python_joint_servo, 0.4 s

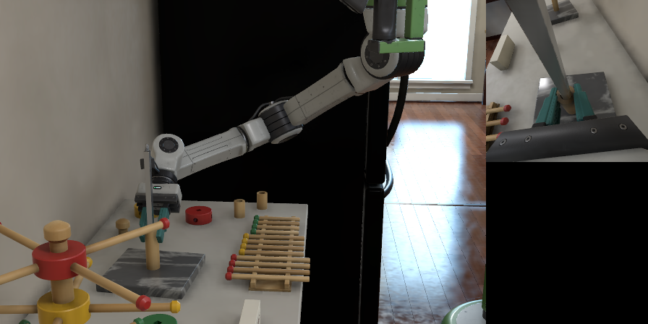R joints 60 57 -93 74 -70 53 -75, 889 24 100, 28 75 -60, 94 -35 0, 27. Torso joints 452. Base. Camera 1017 1441 671, -22 -93 -28, -97 23 -1
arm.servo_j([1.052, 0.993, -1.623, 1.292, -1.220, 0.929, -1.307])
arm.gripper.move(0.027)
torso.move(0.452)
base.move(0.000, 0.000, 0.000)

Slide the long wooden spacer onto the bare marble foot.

arm.servo_j([1.047, 0.994, -1.620, 1.284, -1.211, 0.942, -1.317])
arm.gripper.move(0.045)
